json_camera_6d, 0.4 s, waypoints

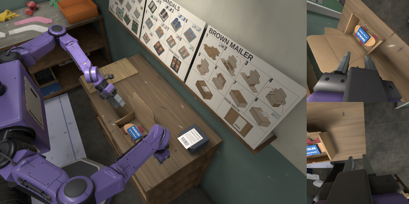R 22 258 935, 1 62 78, 60 62 -50, 29. L -182 13 1109, 58 71 40, -67 13 73, 46. Base. Camera 1884, -1 -62 -78
{"right": {"position": [0.022, 0.258, 0.935], "rotation": [0.801, -0.476, 0.363, 0.599, 0.623, -0.504], "gripper": 0.029}, "left": {"position": [-0.182, 0.013, 1.109], "rotation": [-0.470, 0.689, -0.552, -0.667, 0.132, 0.733], "gripper": 0.046}, "base": [0.000, 0.000, 0.000]}

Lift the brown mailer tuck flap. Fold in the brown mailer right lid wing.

{"right": {"position": [0.022, 0.258, 0.935], "rotation": [0.801, -0.476, 0.363, 0.599, 0.622, -0.504], "gripper": 0.029}, "left": {"position": [-0.187, -0.009, 1.112], "rotation": [0.179, 0.292, -0.940, -0.798, 0.601, 0.035], "gripper": 0.046}, "base": [0.000, 0.000, 0.000]}
